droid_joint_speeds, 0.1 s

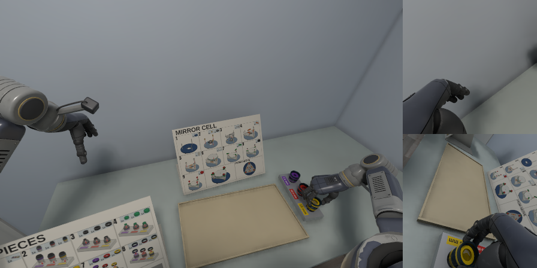R joints 78 56 -52 43 76 -100 -110, 370 -545 76, 0 0 -100, 38 92 0, 34, tips 15 21 124, 25 69 126, 5 70 125, -10 43 56, -22 42 51. L joints 39 77 -52 92 51 -98 34, 568 209 365, 0 0 -100, -100 0 0, 96, tips 15 12 123, 21 -106 124, 4 -106 125, -13 -107 122, -28 -104 102. Torso joints 684. Base. Camera 117 -22 717, 75 -19 -63, -24 -97 0

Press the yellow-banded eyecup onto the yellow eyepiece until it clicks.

[-0.04, -0.02, 0.00, -0.09, -0.02, 0.06, -0.07, 0.80, 0.000, 0.000, 0.000, 0.008, 0.012, 0.001, 0.000, 0.000, 0.000, 0.000, 0.000, 0.000, 0.000, 0.000, 0.000, 0.00, 0.00, 0.00, 0.00, 0.00, 0.00, 0.00, 0.00, 0.000, 0.000, 0.000, 0.000, 0.000, 0.000, 0.000, 0.000, 0.000, 0.000, 0.000, 0.000, 0.000, 0.000, 0.000, 0.000, 0.000, 0.000, 0.00]
